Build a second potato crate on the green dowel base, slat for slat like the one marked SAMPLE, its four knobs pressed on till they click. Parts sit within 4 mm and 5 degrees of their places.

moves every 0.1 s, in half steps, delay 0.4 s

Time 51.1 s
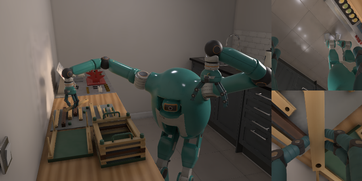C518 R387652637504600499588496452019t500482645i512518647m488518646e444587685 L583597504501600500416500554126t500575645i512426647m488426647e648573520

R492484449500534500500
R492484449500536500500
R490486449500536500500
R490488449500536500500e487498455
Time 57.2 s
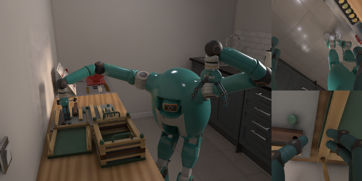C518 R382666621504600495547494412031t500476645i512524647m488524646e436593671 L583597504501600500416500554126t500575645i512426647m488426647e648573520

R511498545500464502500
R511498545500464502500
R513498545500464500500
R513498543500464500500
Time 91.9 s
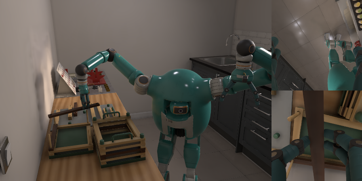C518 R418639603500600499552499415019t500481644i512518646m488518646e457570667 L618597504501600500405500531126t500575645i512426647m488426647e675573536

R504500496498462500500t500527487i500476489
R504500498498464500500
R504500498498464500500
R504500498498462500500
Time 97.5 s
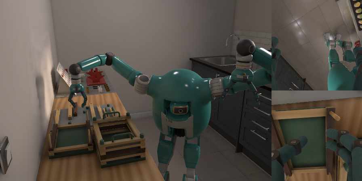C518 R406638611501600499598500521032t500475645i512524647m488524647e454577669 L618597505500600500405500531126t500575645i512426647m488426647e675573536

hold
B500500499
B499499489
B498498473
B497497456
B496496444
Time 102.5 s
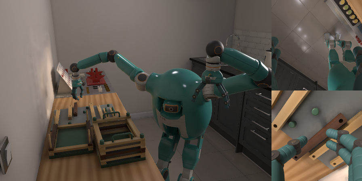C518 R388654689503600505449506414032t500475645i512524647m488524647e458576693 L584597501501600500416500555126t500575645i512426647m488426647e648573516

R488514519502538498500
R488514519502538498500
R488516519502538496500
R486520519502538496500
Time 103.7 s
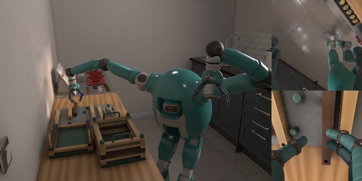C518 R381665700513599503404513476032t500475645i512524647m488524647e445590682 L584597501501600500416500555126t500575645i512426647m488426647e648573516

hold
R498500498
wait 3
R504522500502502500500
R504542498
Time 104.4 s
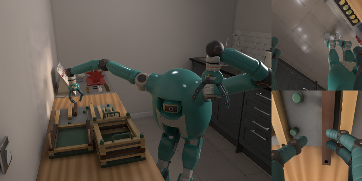C518 R380665700513599503404513476032t500475645i512524647m488524647e444590682 L584597501501600500416500555126t500575645i512426647m488426647e648573516

R504542498502502502500
R502532500
R500524502
R502518500
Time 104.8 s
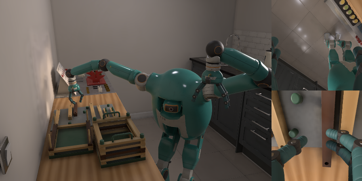C518 R381668700513599503404513477032t500475645i512524647m488524647e444590682 L584597501501600500416500555126t500575645i512426647m488426647e648573516

R512510503
R526508504
R532508504i500501501m500501501
R532506504
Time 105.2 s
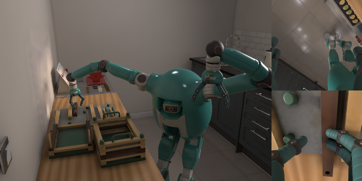C518 R381675700512599504403512478031t500475645i512523646m488523646e443592681 L584597501501600500416500555126t500575645i512426647m488426647e648573516

R522492504
R510476501500500500500i500501501
R502464500497500510500
R498462500495500518500e540466531
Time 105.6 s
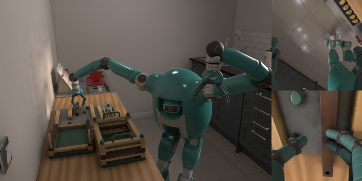C518 R385675701510599504403511478032t500475645i512524646m488524646e446588684 L584597501501600500416500555126t500575645i512426647m488426647e648573516

R480468494496500520500i500499499
R465480491497500514500
R471494492497500508500
hold
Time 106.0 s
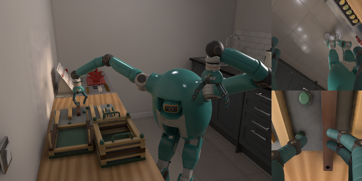C518 R387670701506600503403506478033t500475645i512525647m488525647e451583688 L583597501501600500416500555126t500575645i512426647m488426647e648573516

hold
R502498502
R500502502
R502524502500498500500
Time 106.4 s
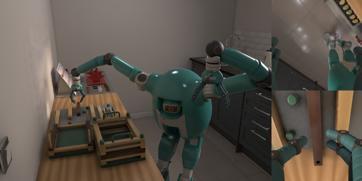C518 R381666700497600500403497478033t500475645i512524646m488525647e453581690 L583597501501600500416500555126t500575645i512426647m488426647e648573516

R502546502500496500500
R502548502
R502538502
R502530500
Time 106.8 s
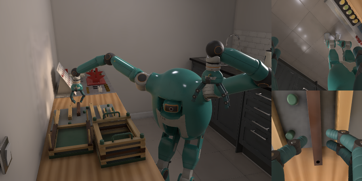C518 R382667700497600500403497478033t500475645i512524646m488525647e453581690 L584597501501600500416500555126t500575645i512426647m488426647e648573516

R500526500
R500516500
hold
hold
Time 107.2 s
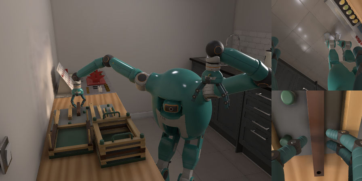C518 R382676701497600500403497476033t500475645i512524646m488525647e451584689 L584597501501600500416500555126t500575645i512426647m488426647e648573516

hold
Rt500504500i500496500m500494499
hold
Rt500504500m500494499
Rt500504500i500496500m500495500
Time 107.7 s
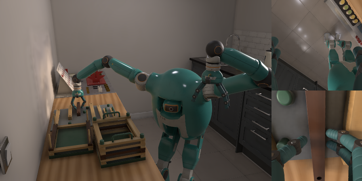C518 R382679700497600500403497476033t500475645i512524646m488525647e450585688 L584597501501600500416500555126t500575645i512426647m488426647e648573516

Rt500504500i500496500m500495500
Rt500499500i500496500m500501500
Rt500510496i500493498m500492497
Rt500522490i500485494m500483493
Rt500530484i500479490m500477490
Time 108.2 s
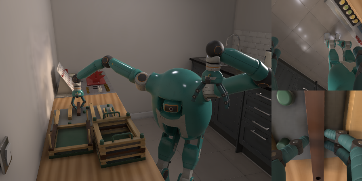C518 R382679700497600500403497476024t500479645i512520646m488519647e450585688 L584597501501600500416500555126t500575645i512426647m488426647e648573516

Rt500529486i500479491
R500492500t500528486i500478491m500477490
R500480500
R500466500
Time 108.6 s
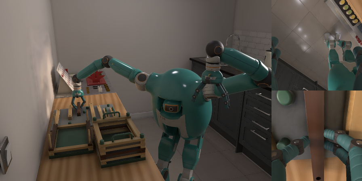C518 R382679700497600500403497476020t500481645i512518646m488518646e450585688 L584597501501600500416500555126t500575645i512426647m488426647e648573516

R498452500
R500442500
R500438500
R500452500
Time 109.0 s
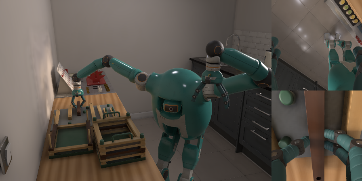C518 R382676700497600500403497476019t500482644i512518646m488518646e450584688 L584597501501600500416500555126t500575645i512426647m488426647e648573516

R500476500
hold
hold
hold
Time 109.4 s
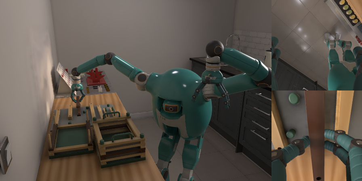C518 R382664700497600500403497476019t500482644i512518646m488518646e454580690 L584597501501600500416500555126t500575645i512426647m488426647e648573516

hold
R502492472500484500500
R506486444500470500500
R507482432500466500500
R507482432498466500500
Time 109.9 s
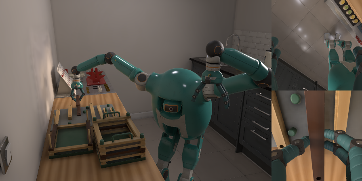C518 R382662700497600500403497476019t500482644i512518646m488518646e455579691 L584597501501600500416500555126t500575645i512426647m488426647e648573516

R507482432498464500500
R507484432500464500500
R507484430500464500500
R507484430498466500500
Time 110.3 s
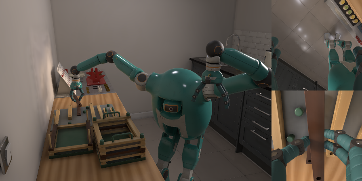C518 R383659689497600500410497457019t500482644i512518646m488518646e457577691 L584597501501600500416500555126t500575645i512426647m488426647e648573516

R507482432498466500500
R509482433498464500500
R507484432498464500500
R507484432500464500500
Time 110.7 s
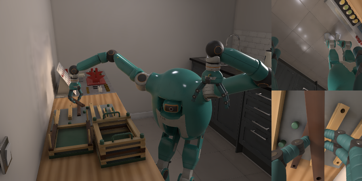C518 R385656674497600498425497434019t500482644i512518646m488518646e458575691 L584597501501600500416500555126t500575645i512426647m488426647e648573516

R507484432500464500500
R507482430498466500500
R505482430498466500500
R505482432500464500500
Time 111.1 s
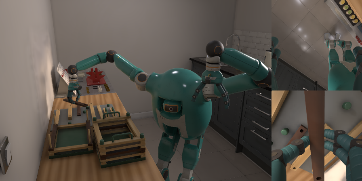C518 R387652659497600497445496417019t500482644i512518646m488518646e456576690 L584597501501600500416500555126t500575645i512426647m488426647e648573516

R507484432500464500500
R507484432500466500500
R507484432498466500500
R505486432498464500500
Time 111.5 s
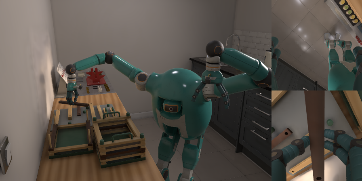C518 R388648644498600496468495405019t500482644i512518646m488518646e453578687 L584597501501600500416500555126t500575645i512426647m488426647e648573516

R505488432500464500500
R505492432500466500500
R505502438498470500500
R506512450498474500500
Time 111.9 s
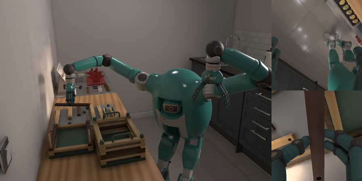C518 R390645629500600495495495400019t500482644i512518646m488518646e448582683 L584597501501600500416500555126t500575645i512426647m488426647e648573516

R504512472500484500500t500527487i500477490m500476490
R501504490
hold
hold
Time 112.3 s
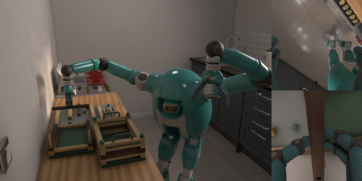C518 R392644615501600495519494402019t500482644i512518646m488518646e442587675 L584597501501600500416500555126t500575645i512426647m488426647e648573516

R498508502498502502500
R494514504
R496516504498500500500
R500516500498500500500
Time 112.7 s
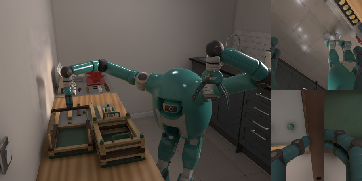C518 R392645613502600495524495403019t500482644i512518646m488518646e440589673 L584597501501600500416500555126t500575645i512426647m488426647e648573516

R502520500
R500528500
R500546500
R500564500
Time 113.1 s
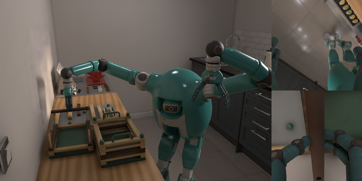C518 R391648613501600493523493403019t500482644i512518646m488518646e441589674 L584597501501600500416500555126t500575645i512426647m488426647e648573516

R500566500
R500558500
R500544500
R500528500
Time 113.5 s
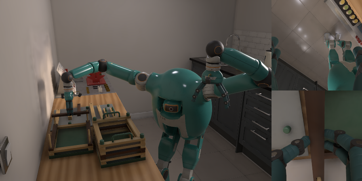C518 R391656613501600493523493403019t500482644i512518646m488518646e440590674 L584597501501600500416500555126t500575645i512426647m488426647e648573516

R500514500
hold
hold
hold
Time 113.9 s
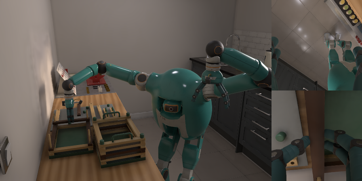C518 R391667613501600493523493403019t500482644i512518646m488518646e439592673 L584597501501600500416500555126t500575645i512426647m488426647e648573516

Rt500514495i500488496m500488496
Rt500499500i500499500m500499500
Rt500499500i500501500m500501500
Rt500498500i500503500m500503500
Rt500498500i500504500m500504500
hold
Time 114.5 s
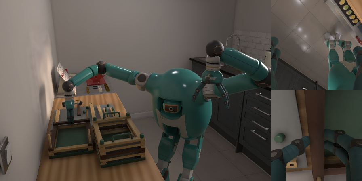C518 R391669613500600493523493403020t500481644i512518646m488518646e439593673 L584597501501600500416500555126t500575645i512426647m488426647e648573516

hold
Rt500499500m500502500
R500484506500502500500t500498500i500501500
R499456516500508500500i500501500
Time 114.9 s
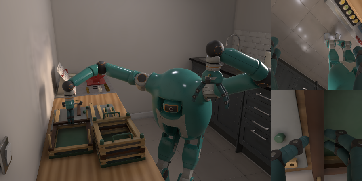C518 R391669613500600493523493403026t500478645i512521646m488521646e439593673 L584597501501600500416500555126t500575645i512426647m488426647e648573516

R497448534500518500500i500501500
R498462556502528500500
R497482568502534498500t500499500
R495496570500538498500
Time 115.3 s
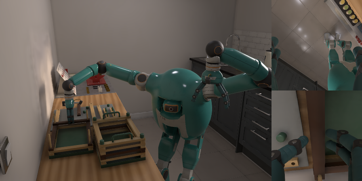C518 R391666614500600493522493403030t500476645i512523646m488524647e439592673 L584597501501600500416500555126t500575645i512426647m488426647e648573516

R494502572500538500500e526478528
R494504572502536500500
R495502570502536500500
R492502572502538498500
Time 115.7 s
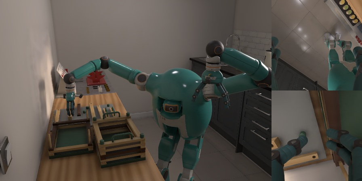C518 R390659626499600494500494400032t500475645i512524647m488524647e444585679 L584597501501600500416500555126t500575645i512426647m488426647e648573516

R492504572500538498500
R495504570500536500500
R495502570502536500500
R494502572502536500500
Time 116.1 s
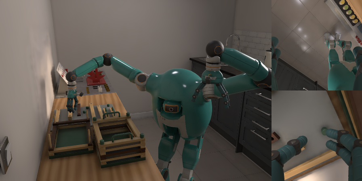C518 R389660642498600495472495404032t500475645i512524647m488524647e450581684 L584597501500600500416500555126t500575645i512426647m488426647e648573516

R492504572500536500500
R492504572500536498500
R493502570502538498500
R493502570502538498500
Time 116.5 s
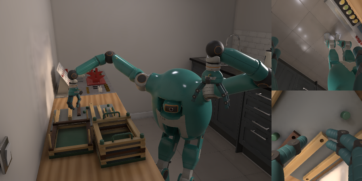C518 R387661658497600497447495415032t500475645i512524647m488524647e454577687 L584597501501600500416500555126t500575645i512426647m488426647e648573516

R492502572500536500500
R492504572500536500500
R492504572502536498500
R493504570502536498500
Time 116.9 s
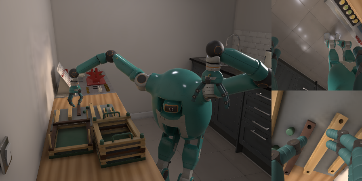C518 R386661671497600497428496431032t500475645i512524647m488524647e456575689 L584597501501600500416500555126t500575645i512426647m488426647e648573516

R493510568500536500500
R493520564500532500500
R494520546500524500500
R496510522
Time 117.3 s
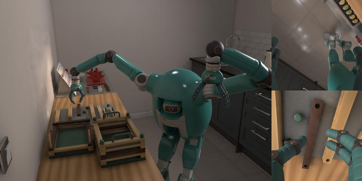C518 R384662689498600499410497456032t500475645i512524647m488524647e456576689 L584597501500600500416500555126t500575645i512426647m488426647e648573516

hold
hold
R502532500502500500500t500499500
R504562500502502500500t500503499i500497499m500497499
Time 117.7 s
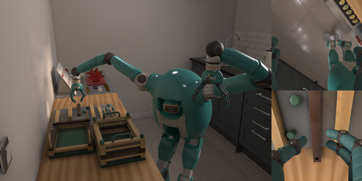C518 R382665700498600499403497476032t500475645i512524647m488524647e453580689 L584597501501600500416500555126t500575645i512426647m488426647e648573516

R502566498t500502500i500499500m500499500
R500552500t500504499i500497499m500497499
R502542502t500508498i500493498m500493498
R502532502t500500501i500499500m500499500
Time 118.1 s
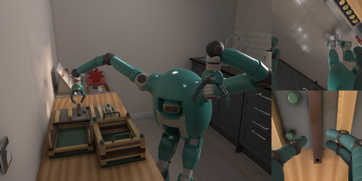C518 R383670701497600500403497476033t500474645i512524647m488524647e452581688 L584597501500600500416500555126t500575645i512426647m488426647e648573516

R500518500i500502501m500502501
Rt500496502i500504502m500504502
R500502500
Ri500501500m500501500
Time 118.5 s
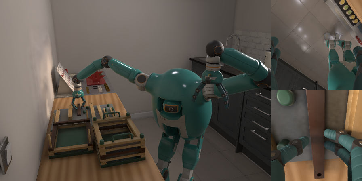C518 R383681700497600500403497476022t500480644i512519645m488519645e449585686 L584597501501600500416500555126t500575645i512426647m488426647e648573516

hold
Rt500498500
hold
R502502500
hold
R500502500
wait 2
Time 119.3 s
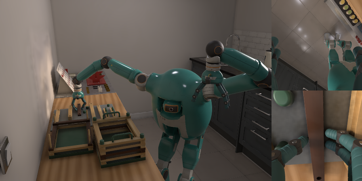C518 R383682700497600500403497476030t500476645i512523646m488523646e448586686 L584597501501600500416500555126t500575645i512426647m488426647e648573516

Rt500504500i500495500m500495500
hold
Rt500504500
Rt500501500i500495500m500495500
Rt500506499i500496499m500496499
Rt500517493i500488495m500487495
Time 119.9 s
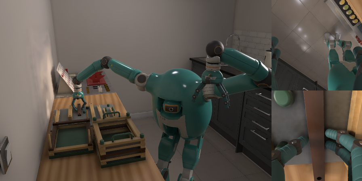C518 R383682700497600500403498476029t500476645i512522646m488522646e448586686 L584597501501600500416500555126t500575645i512426647m488426647e648573516

Rt500528487i500480491m500480491
Rt500529485i500478490m500478490
R500494500t500529485m500478490
R500482500
R500464500t500528486
R500450500
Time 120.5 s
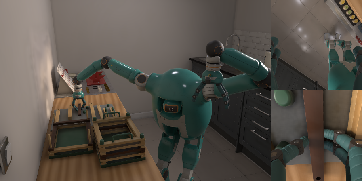C518 R383682701497600500403498476020t500480645i512517646m488517646e448586686 L584597501501600500416500555126t500575645i512426647m488426647e648573516

R500442500
R498438500
R498452500
R500476500
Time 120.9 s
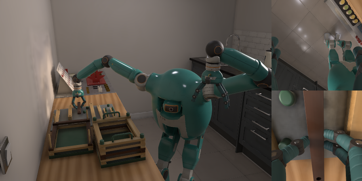C518 R383679700497600500403497476019t500481644i512517646m488517646e450584687 L584597501501600500416500555126t500575645i512426647m488426647e648573516

hold
hold
hold
R500468494500498500500
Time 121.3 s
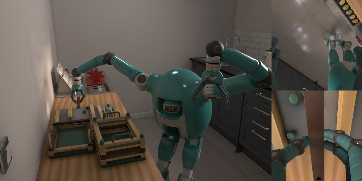C518 R383666700497600500403497477019t500481644i512517646m488517646e453580689 L584597501501600500416500555126t500575645i512426647m488426647e648573516

R501436484500496500500
R507422462500490500500
R511428439500482500500
R514444419500476500500
R517466405500472500500
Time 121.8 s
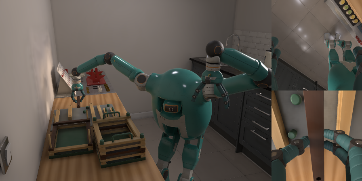C518 R383664700497600500403497476019t500481644i512517646m488517646e454579689 L583597501501600500416500555126t500575645i512426647m488426647e648573516

R518482399500472500500
R516492397500472498500
R516496397498470498500
R518498395498470500500
